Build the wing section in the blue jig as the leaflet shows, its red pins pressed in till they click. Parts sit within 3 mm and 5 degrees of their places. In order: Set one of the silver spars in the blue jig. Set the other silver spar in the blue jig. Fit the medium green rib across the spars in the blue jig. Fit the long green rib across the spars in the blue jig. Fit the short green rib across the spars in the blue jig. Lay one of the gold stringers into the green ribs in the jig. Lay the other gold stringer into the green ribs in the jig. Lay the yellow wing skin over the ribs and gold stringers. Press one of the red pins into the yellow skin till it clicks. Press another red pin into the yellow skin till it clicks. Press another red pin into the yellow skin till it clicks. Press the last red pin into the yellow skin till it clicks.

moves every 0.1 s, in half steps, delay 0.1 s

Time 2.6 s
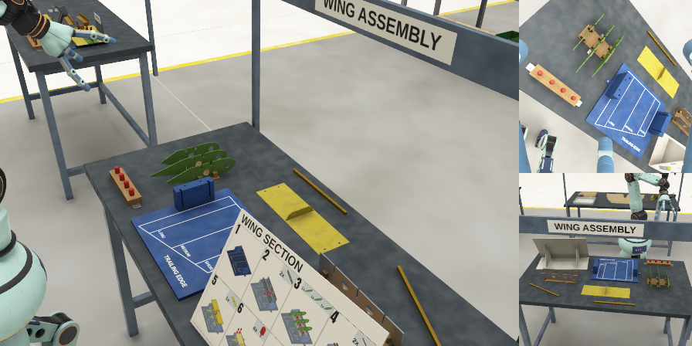C533 R383626580558571540567486427142t500418647i571541647m429541647e328579470

hold
B503499495
B511495482
B521491465
B530487450
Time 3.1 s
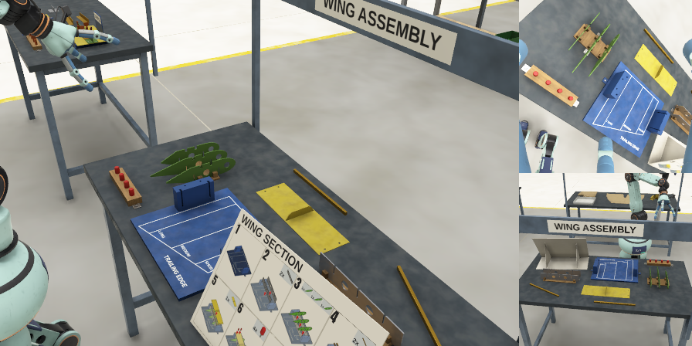C533 R388625579560571538564486425142t500418647i571541647m429541647e329579471

B537483440
B540481434
B538482436
B534484441
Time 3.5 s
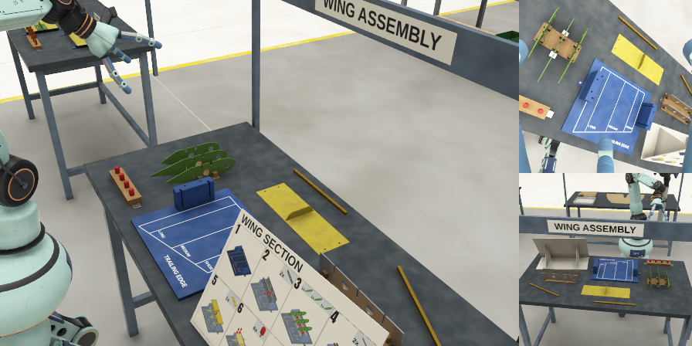C533 R419626575566571526549486414142t500418647i571541647m429541647e339579479

B528488453
B519492467
B509496485
hold
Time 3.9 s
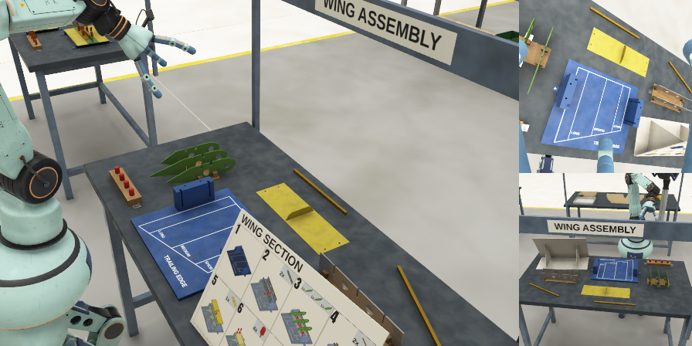C533 R439626568568571517538486409142t500418647i571541647m429541647e348579484

hold
hold
hold
hold
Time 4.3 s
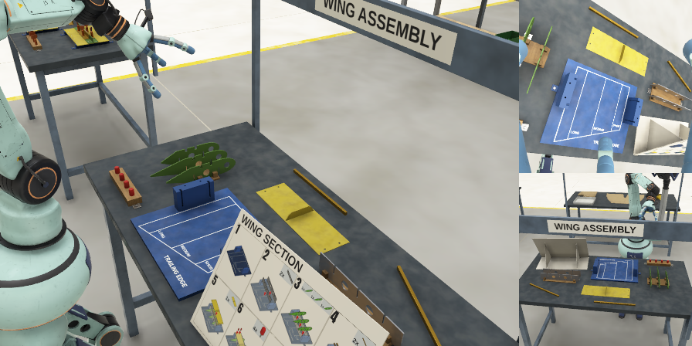C533 R438626568568571518538486409142t500418647i571541647m429541647e349579483

hold
hold
R510510494498504502500t500509500i492495500m508495500
R522524488496508504500t500512500i490494500m510494500
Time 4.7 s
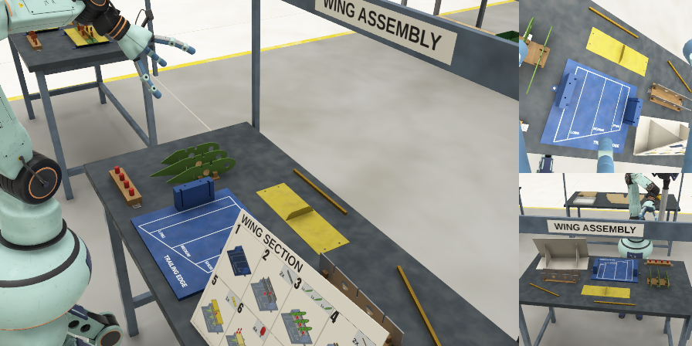C533 R438626568568571517538486409142t500418647i570541647m430541647e349579483

R538538475494512508500t500511500i491495500m509495500
R549546461496516512500t500508499i491495499m509495499
R557550451502518514500t500506500i491495500m509495500
R563550445510520516500t500505500i491495500m509495500
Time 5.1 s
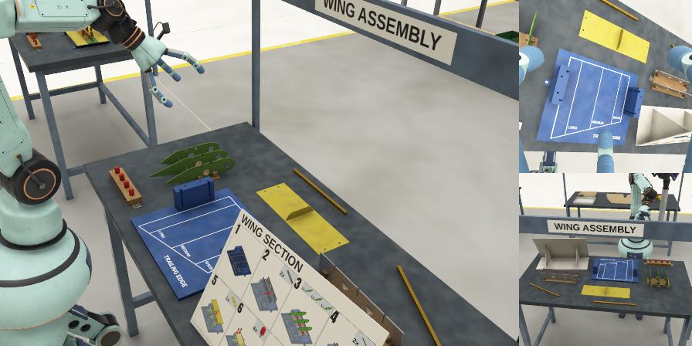C533 R447635561564576509530486406117t500433647i557533647m443533647e348578491

R563548443516520514500t500506500i490494500m510494500
R563544445520518508500t500507500i490494500m510494500
R561542445520518504500t500508500i490494500m510494500
R561544443520518502500t500508500i490494500m510494500
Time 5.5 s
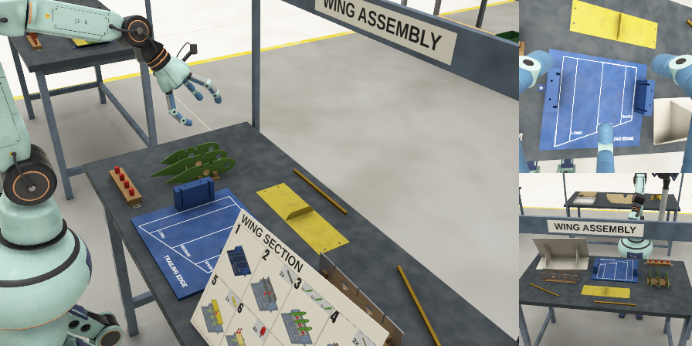C533 R461645549558581511517501401094t500441647i546526647m454526647e348576503

R561544443520518498500t500508500i490494500m510494500
R561542443520520494500t500508500i489494500m511494500
R561540441516520492500t500508500i489494500m511494500
R561542441514520490500t500511500i489494500m511494500
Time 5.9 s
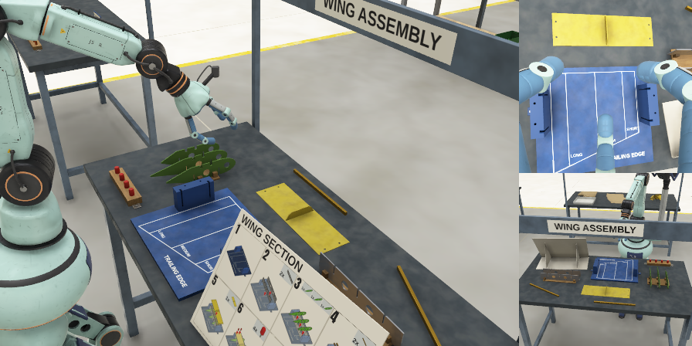C533 R477656535562577514501517401065t500452647i532518647m468518647e358576512

R559542443512520490500t500512500i489494500m511494500
R559542443508522488500t500512500i489494500m511494500
R559542443504524488500t500512500i495497500m505497500
R557542443502524488500t500513500i496497500m504497500
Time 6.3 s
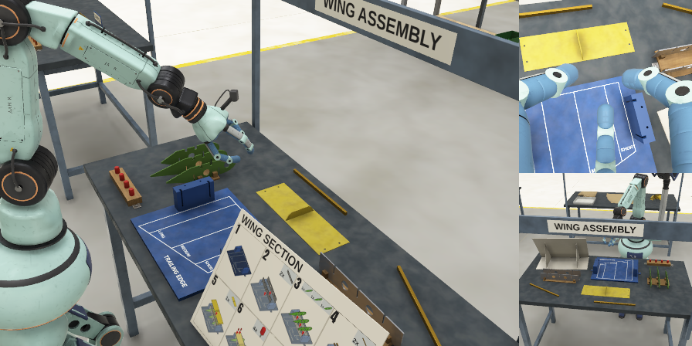C533 R489664524569572510489524404040t500465647i521512647m479512647e367577514

R561544441500524488500t500512500
R561544441496524488500t500507497i487493495m513493495
R557542445492524490500t500503499i497499499m503499499
R551538449490524494500t500502500i501501500m499501500
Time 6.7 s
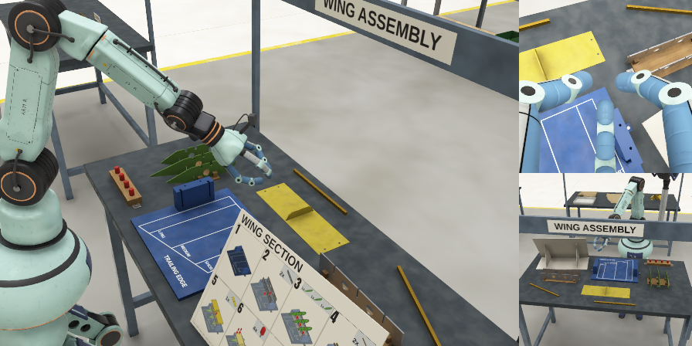C533 R504674508576565494472524407018t500478645i513508645m487508645e386581514

R549540449488526496500
R551542447486528496500t500501501
R553540447486528498500
R553542445486530500500
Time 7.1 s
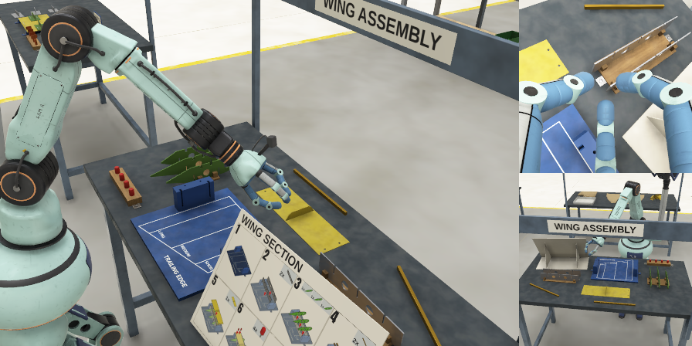C533 R513682496574562475455517412024t500479646i517510646m483510646e398586514

R553542443486530502500
R553542443486532504500
R553542441486532506500
R551542439488534508500
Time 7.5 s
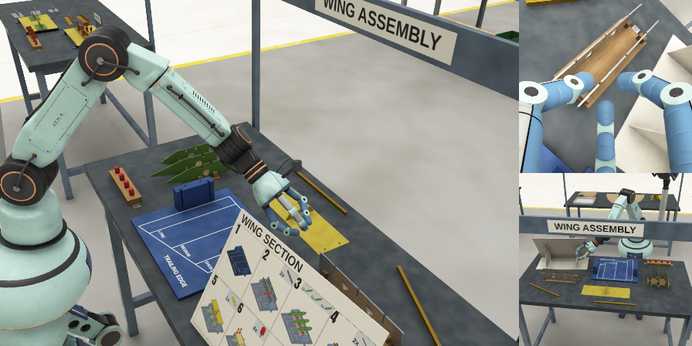C533 R524691482563561452435507424025t500479647i518510646m482510646e414596514

R547542437494534508500
R547542435496532506500
R543540433498528504500
R539540433500522500500
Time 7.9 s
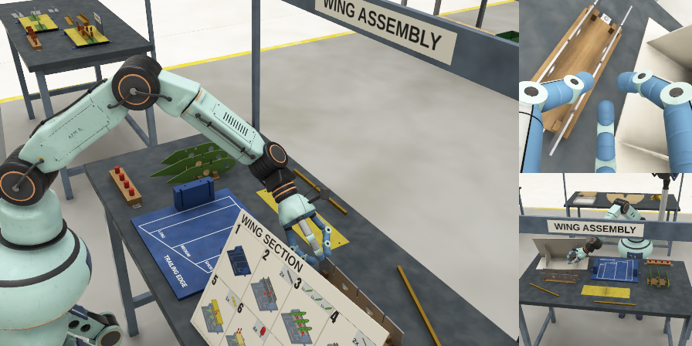C533 R534702464543562434417499445025t500479647i518510646m482510646e434616510

R529530448500514498500
R519520464498506498500
R510510482498502498500
hold
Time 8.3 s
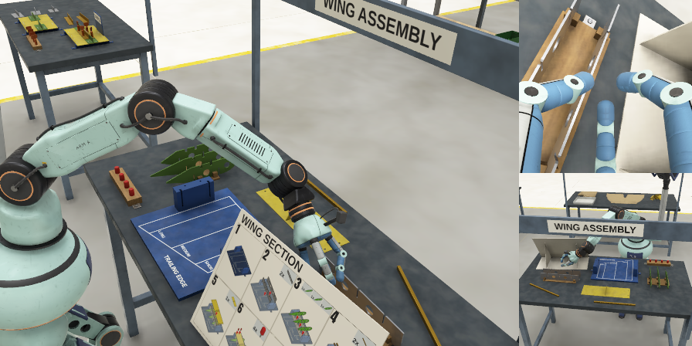C533 R538707455539562431413500451025t500479647i518510646m482510646e439624507

hold
hold
hold
R506514504t500505500i496498500m504498500
R510532508502498498500
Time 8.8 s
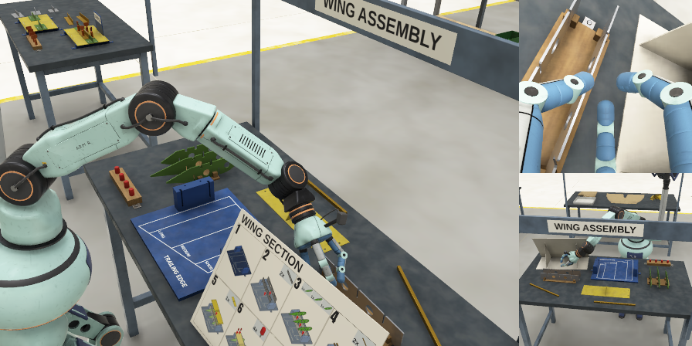C533 R539707455539561431413500451025t500479647i518510646m482510646e439625506

R508548508t500505500i496498500m504498500
R506554504t500505500i496498500m504498500
R504546502t500505500i496498500m504498500
R502534502t500505500i496497500m504497500
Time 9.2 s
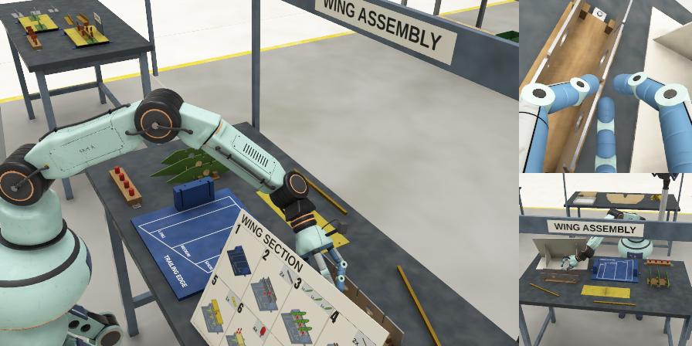C533 R540717456540562432413501450013t500486647i513508646m487508646e443632506

R500520502t500505500i496497500m504497500
Rt500505500i496497500m504497500
Rt500500499i498498500m504497500
Ri500500499m504496499
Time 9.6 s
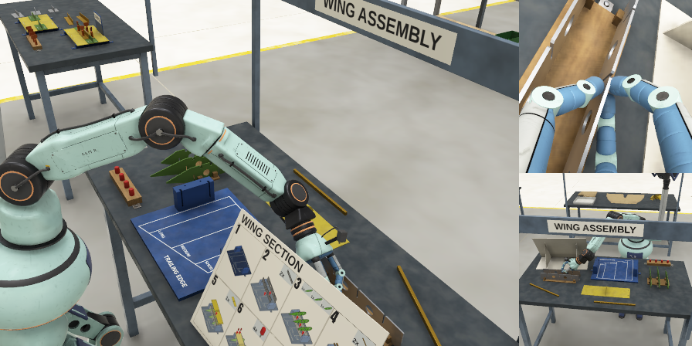C533 R540721457540562432413501450005t500490647i510506647m491506647e443634506

Rt500502499i498499499
Rt500515493i484490490m514490490
Rt500527484i471483476m528482475
Rt500533476i465479464m535478462
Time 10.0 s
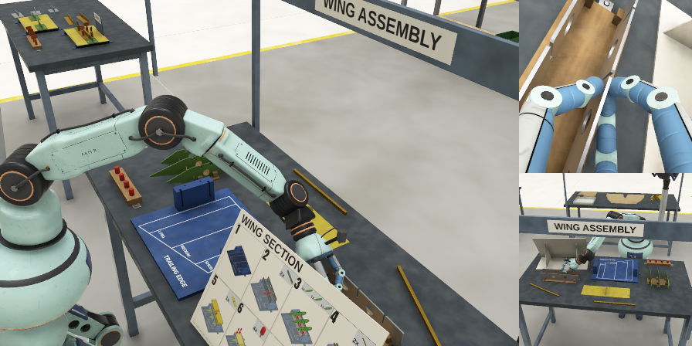C533 R540721457540562432413501450000t500491647i506505646m494505646e443634506

Rt500532476i466479465
Rm534478464
R500496500
R500478500
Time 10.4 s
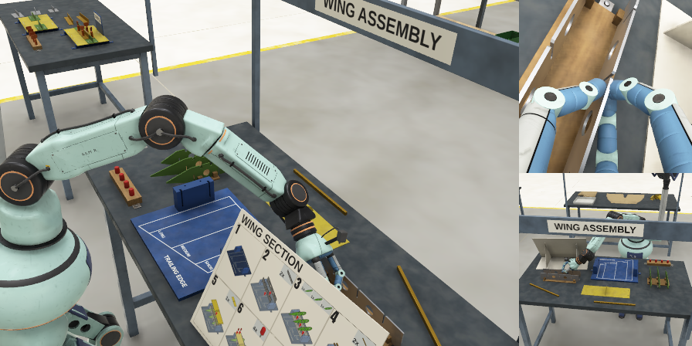C533 R540721457540562432413501450000t500492646i505505645m495505645e443634506

R498458502
R486450518
R471450538
R449456563498500500500
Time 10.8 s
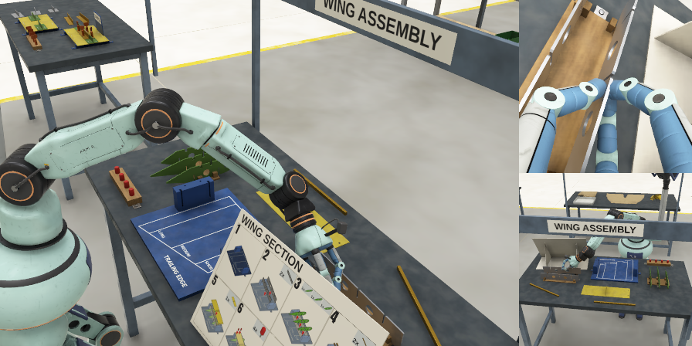C533 R539714458540562432413501450000t500493646i505505645m495505645e441628507

R433462583
R425466593498502498500
R423470595498502498500
R423474595498502500500
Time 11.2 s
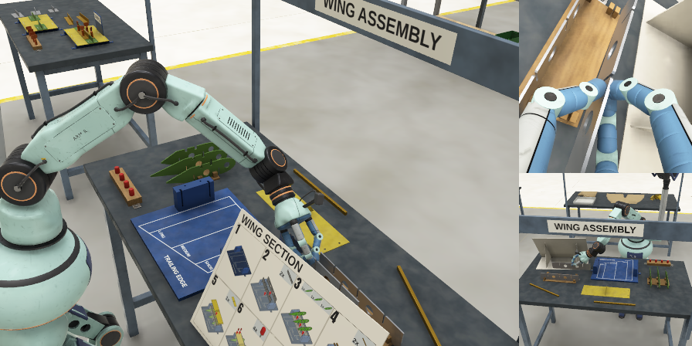C533 R526705475541560432414502450000t500493646i505505645m495505645e431614516

R423478595498502500500
R423480595498504500500
R421480597498504500500
R421482597498502500500
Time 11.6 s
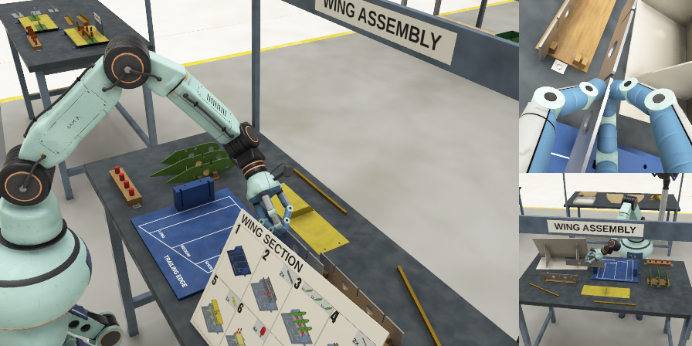C533 R510700496541559430413502451000t500493646i505505645m495505645e421604526

R423484597498502500500
R423486597498502500500
R421490597498502500500
R423496595498502500500
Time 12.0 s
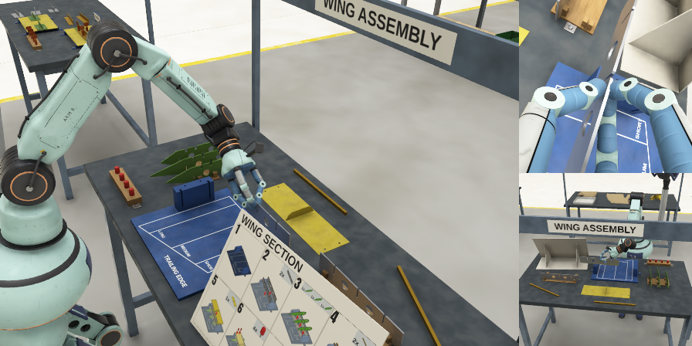C533 R493696517541558429413502451000t500493646i505505645m495505645e411599535

R429502589498502500500
R447512567
R467520544500502500500
R484516522t500527479m533481465
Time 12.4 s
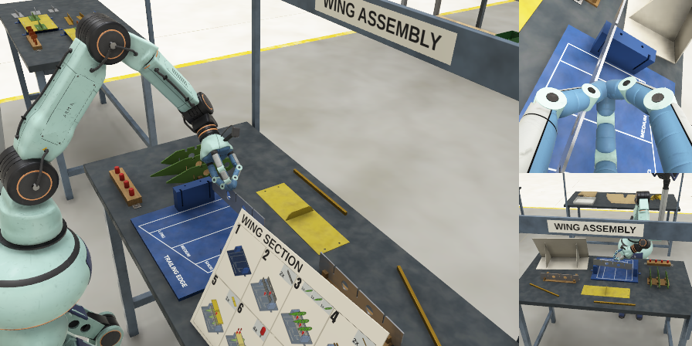C533 R478696535541557428413502452000t500495645i505503645m496502645e405598543

hold
hold
hold
hold
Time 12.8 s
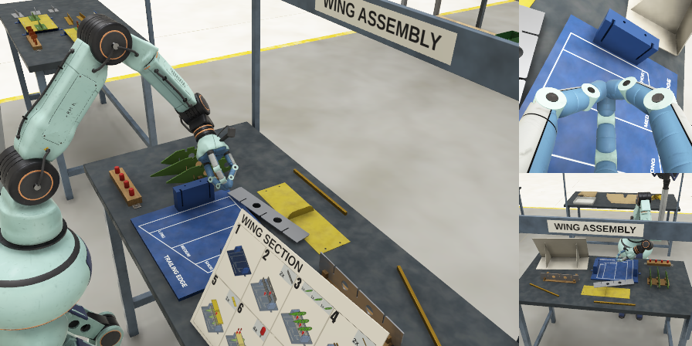C533 R476698538540557428412502452000t500495645i505503645m495504645e405599545

hold
Rt500525481i469482470m530482469
Rt500519486i475486478m525486477
Rt500513491i482490486m518490485 B498502500
Rt500507495i489495493m511494492 B493509500
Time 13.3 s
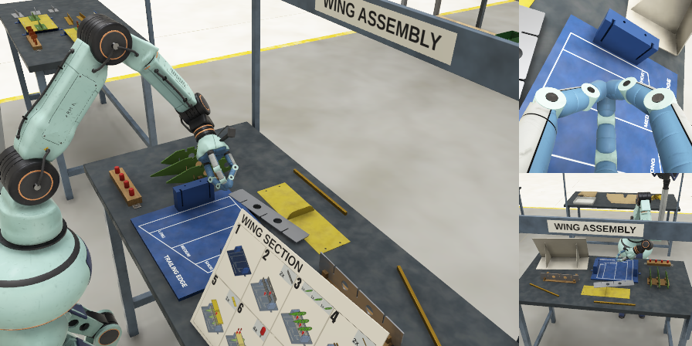C533 R476698538540557428412502452000t500494645i505504645m495504645e405599545

Rt500500499i498499498m502498498 B486517500
Rt500498501i501501502m499500502 B480523500
Rt500498501i501501502 B479525500
B482522500
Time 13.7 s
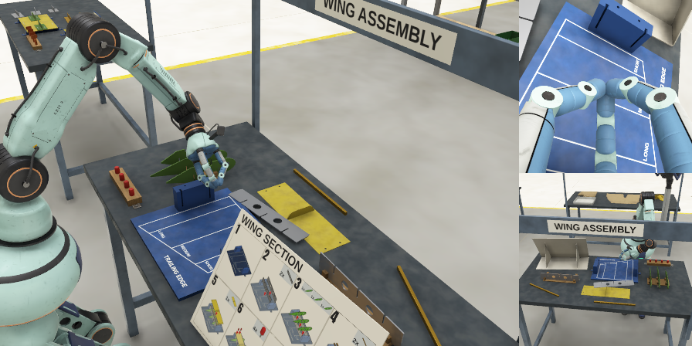C533 R464698542540557428412502452001t500491646i507505647m493505647e394599549

Rt500501501i498499501m502499500 B489514500
Ri498499500
Rt500503500
Rt500507496i490495493m510494493
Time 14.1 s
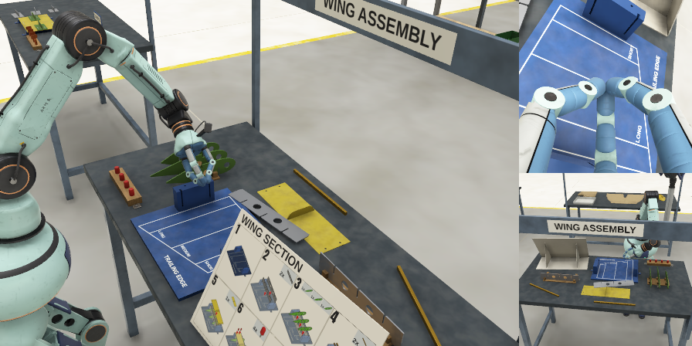C533 R460698544540557428412502452001t500492647i507505648m493505648e389599551

Rt500519487i475486479m525486479
Rt500519487i475486479m526486479
Rt500512493i483491488m517491488
Rt500504497i492495494m508495494
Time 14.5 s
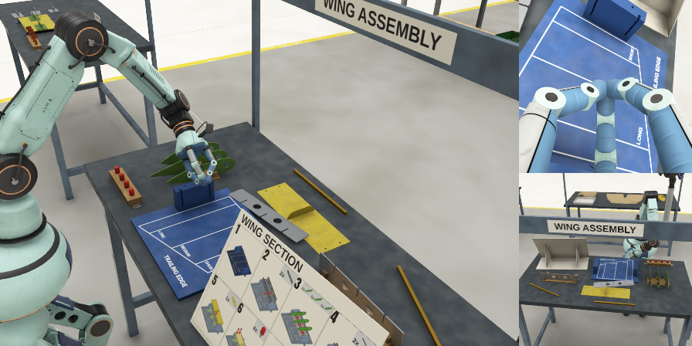C533 R460698544540557428412502452000t500494645i505504646m495503646e390599550

Rt500499500i498499499m502498499
Rt500500499m502498498
hold
R504502500500496500500t500500499i499499499m502499499
R518504500500488502500t500486502i512507502m489507502
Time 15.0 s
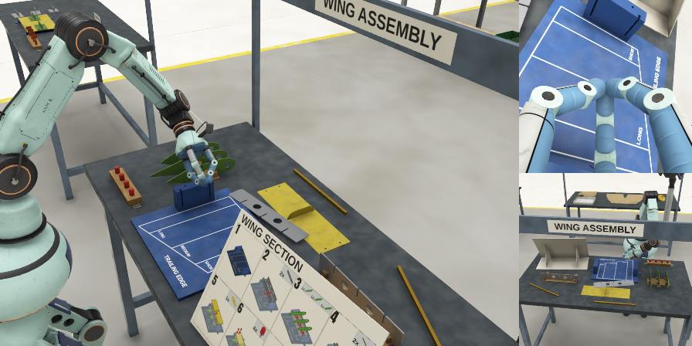C533 R460698544540557428412502452000t500492645i506504646m493504646e390599550

R528506500502474506500t500466503i531518503m470518503
R532508500502454514500t500465502i539523501m461523501
R530508498500440518500t500470499i530517499m470518499
R528508496498430522500i516509497m484509497
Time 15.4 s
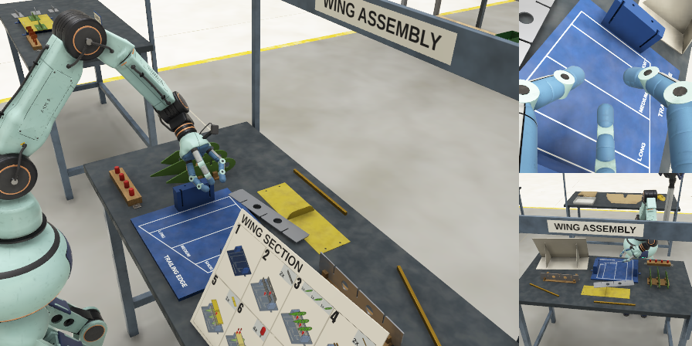C533 R467700544553560441428496431068t500459648i537521649m464521649e388595545

R526508498498428522500
R528508498496428522500i501501499
R530508498494428522500
R532508498494428520500
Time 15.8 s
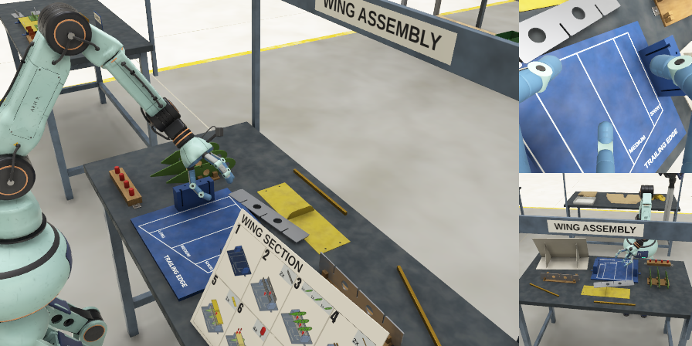C533 R473702544566568468468486406090t500447647i546527647m454526647e385591538

R532508498492428520500m501500500
R532508498490428518500t500501500i499499500
R534508500488428518500
R534510500486424518500
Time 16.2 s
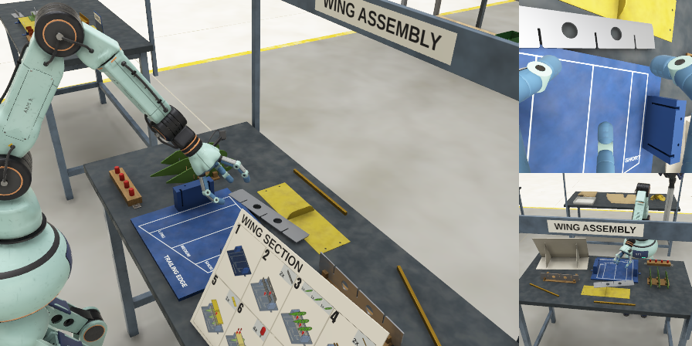C533 R479704545564577499524479405090t500447647i546527647m454527647e385589530

R536510499484424516500
R536508501482424516500
R534510502480422516500
R532512502478422514500
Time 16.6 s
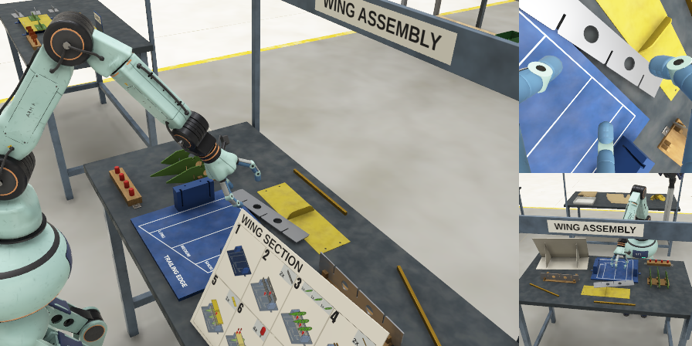C533 R487706545544587522578474443088t500448647i545526647m454527647e396595525

R530512502478422514500
R530512502474422514500
R530514504472424514500
R528516506470426514500
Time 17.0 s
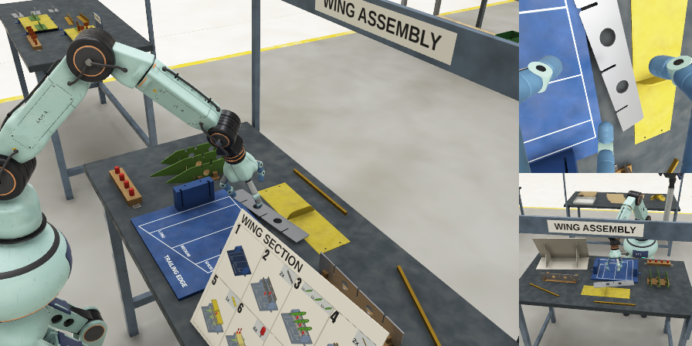C533 R493709545520595524598479502088t500448647i545526647m454527647e408605525

R526516506470428516500
R526518506468434516500
R522522506470442514500
R516524506478460510500
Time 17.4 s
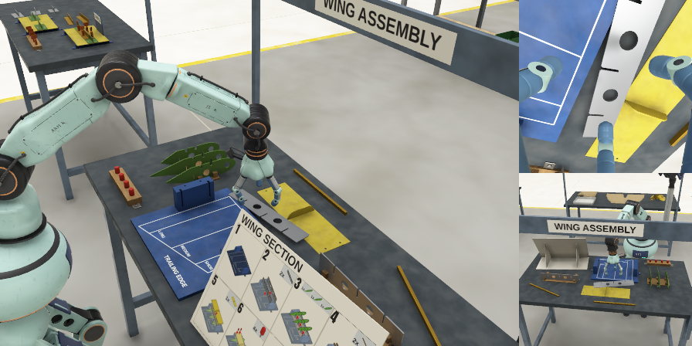C533 R498713545501600509587495549088t500448647i545526647m454527647e417617528

R512522504486478506500
R506514500494490504500
hold
hold
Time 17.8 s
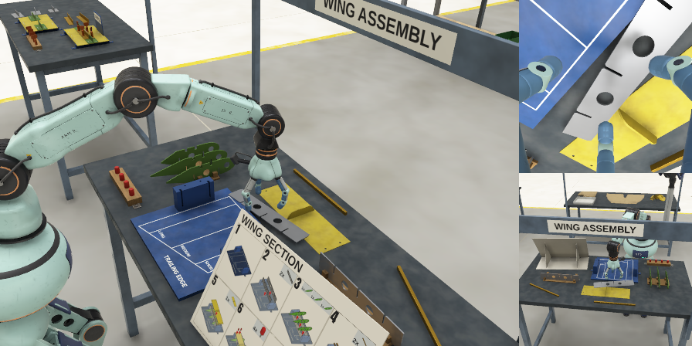C533 R500717545494600496574507567088t500448647i545526647m454527647e423627532

R498514502
R496530500500502500500
R496540500
R496538498
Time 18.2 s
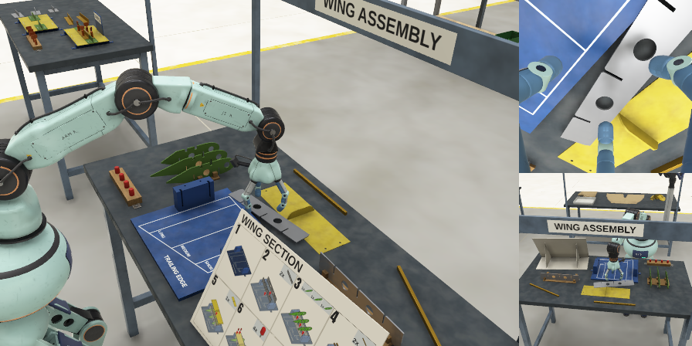C533 R500720545494600497575507566088t500448647i545526647m454527647e423628532

R498530500
R498520500
R498516500
R498512498
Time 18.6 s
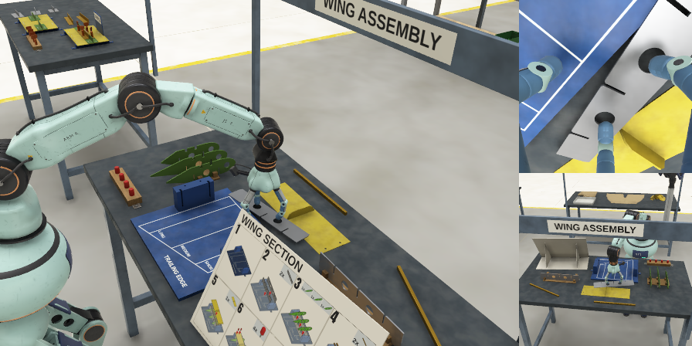C533 R499727545493600497575507566088t500448647i545526647m454527647e424631532

R500506500
R500502500
hold
hold
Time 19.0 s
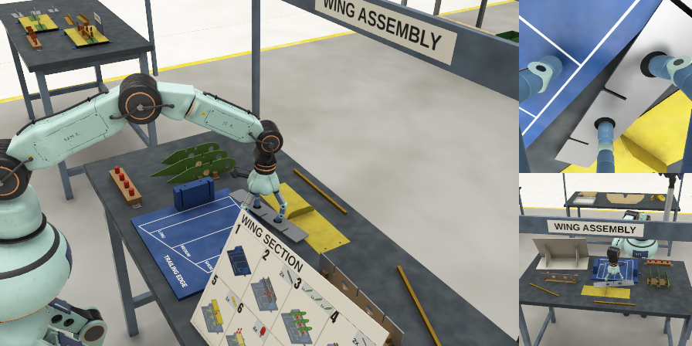C533 R499729545493600497575507566088t500448647i545526647m454527647e425631533

Rt500505500i496498500m504497500
hold
Rt500505500i496498500m504497500
Rt500505500i496497500m504498500
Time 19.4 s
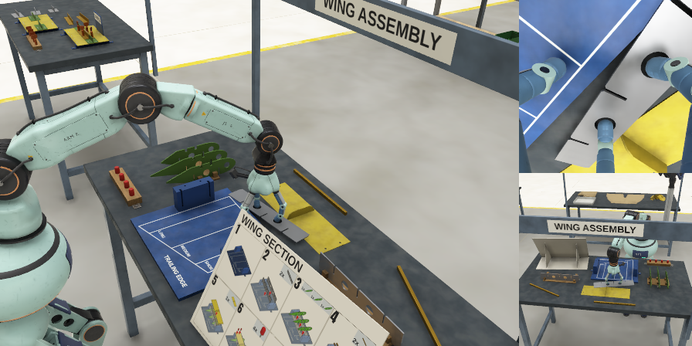C533 R499729545494600497575507566081t500452647i542524647m458524647e425631532

Rt500505500i496497500m504498500
Rt500505500i496497500m504498500
Rt500505500i495498500m504498500
Rt500505500i495498500m504498500
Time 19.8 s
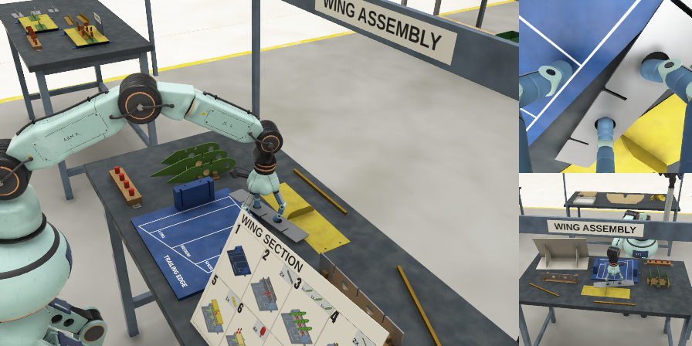C533 R499729545494600497575507566070t500459647i538521647m461522647e425631532

Rt500505500i495498500m499500500
Rt500505500i501500500m499501500
Rt500506500i501501500m499501500
Rt500505500
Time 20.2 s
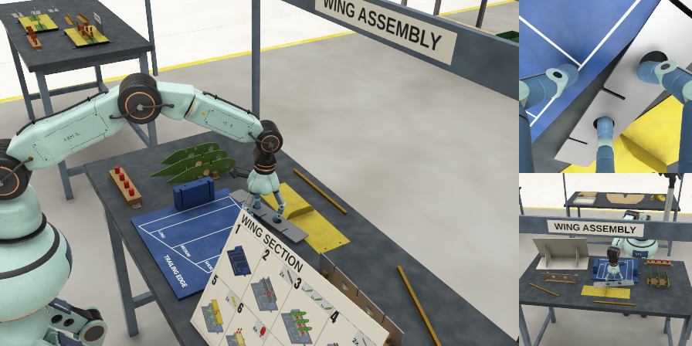C533 R499729545494600497575507566065t500464647i536521647m461522647e424631533

Rt500505500
Rt500505500
Rt500505500
Rt500505500
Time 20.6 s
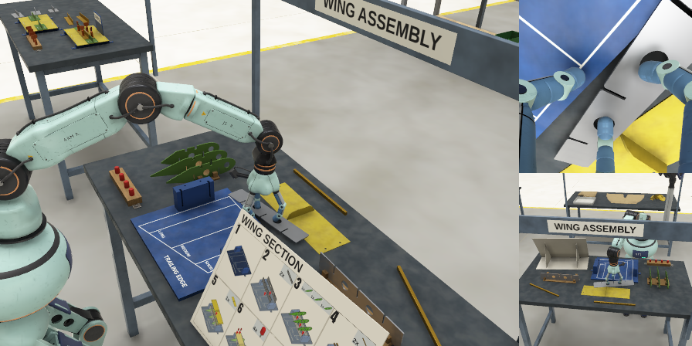C533 R499729545494600497575507566061t500471647i536521647m461522647e425631532

Rt500505500
Rt500505500
Rt500505500
Rt500506500
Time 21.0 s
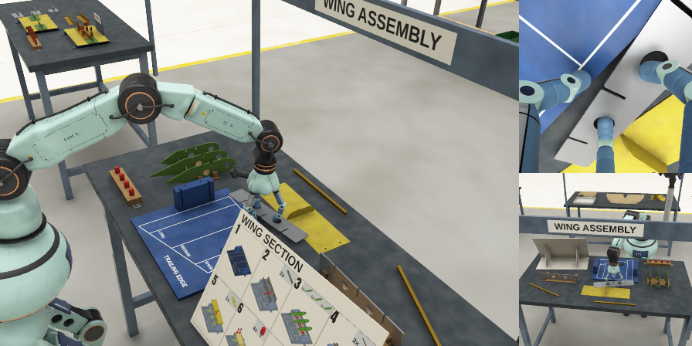C533 R499729545493600497575507566057t500477647i536521647m461522647e424631533

Rt500506500
Rt500506500
Rt500506500
Rt500506500
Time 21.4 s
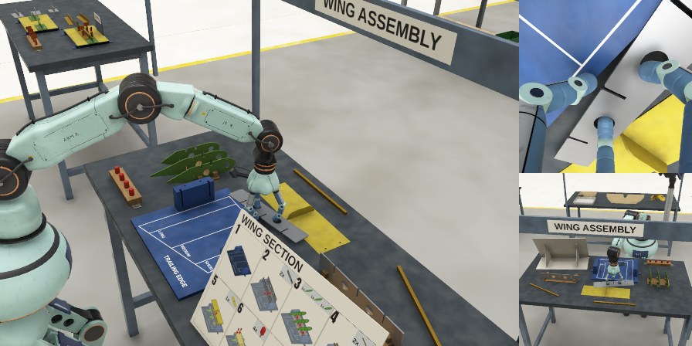C533 R499728545493600496575507566053t500483647i536521647m461522647e424631533

Rt500506500
Rt500506500
Rt500506500
Rt500506500
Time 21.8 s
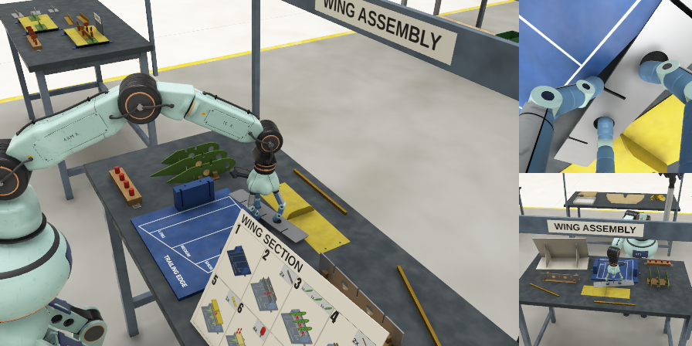C533 R499729545493600497575507566048t500490647i536521647m461522647e425631533

Rt500503498i497498499m504498499
Rt500504496i491495498m508495498
Rt500503497i491494498m508495499
Rt500504498i492495499m507496499
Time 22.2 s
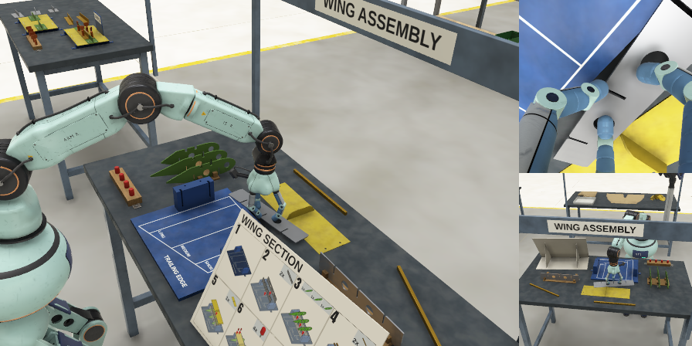C533 R499729545494600497575507566039t500496644i533519646m464519646e424631533

Rt500504499i492496499m508497499
Ri491496498m509496498
Rt500505497i490495497m511496498
Rt500505497m511495498
R500498500t500493501i495498499m506498499
R500496500t500470504i504503501m498503501
R502496500t500459503i511508501m491507501
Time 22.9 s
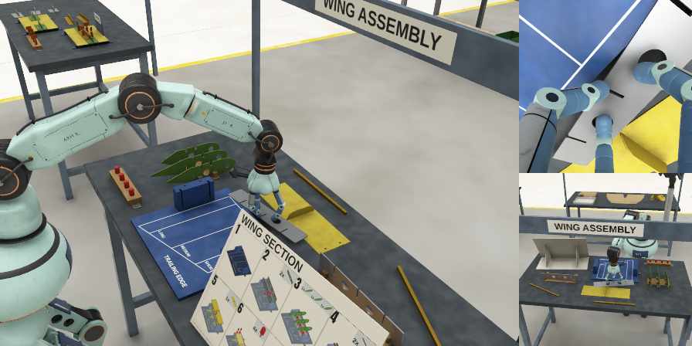C533 R499728545494600497575507566041t500493645i534518646m464518646e424631532

Rt500462500i512509500m490508500
Rt500478498i509505500m492505500
Rm497502500
hold
